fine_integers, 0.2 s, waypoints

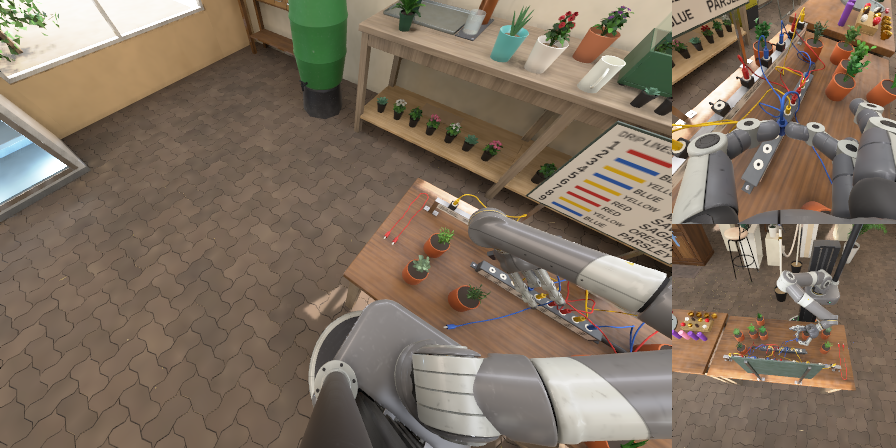R 515 -184 195, 27 -78 -57, -93 -37 6, 6, tips 0 -18 159, 30 94 176, 0 11 161, -30 101 174. Base. Head 35 61. Camera -6 194 857, 40 28 -87, 57 -82 0
51521,-18362,19462,19815,-13009,9860,571,0,-1762,15888,3034,9408,17625,0,1139,16085,-3034,10069,17432,0,0,0,6123,10614

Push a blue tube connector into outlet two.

53158,-17213,12462,19360,-12712,10852,0,0,-209,14915,3034,9359,17712,0,-1292,14426,-3034,10055,17440,3,-1,3,6124,10613
